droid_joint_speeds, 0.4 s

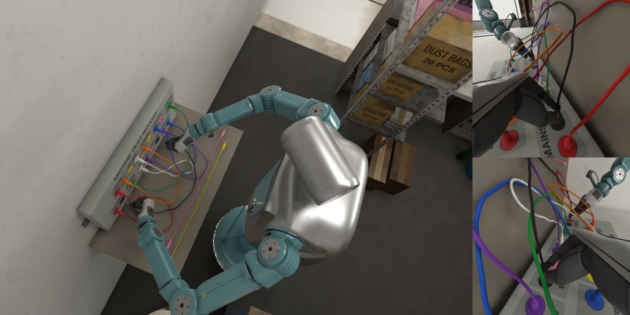R joints 45 34 -68 86 42 -20 -54, 569 -96 81, 79 0 -62, 0 100 0, 2, tips 13 31 126, 17 52 126, 6 44 65. L joints 51 48 -77 85 92 -10 -96, 568 205 83, 79 0 -61, 0 100 0, 1, tips 15 -34 125, 16 -56 126, 6 -44 65. Torso joints 420. Base. Camera 224 421 1346, 3 -42 -91, -92 -37 14

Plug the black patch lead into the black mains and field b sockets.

[0.00, 0.00, 0.00, 0.00, 0.00, 0.00, 0.00, 1.00, 0.000, 0.000, 0.000, 0.000, 0.000, 0.000, 0.000, 0.000, 0.000, 0.01, 0.00, -0.02, 0.01, -0.04, 0.01, 0.05, 1.00, 0.000, 0.000, 0.000, 0.000, 0.000, 0.000, 0.000, 0.000, 0.000, 0.000, 0.000, 0.000, 0.000]
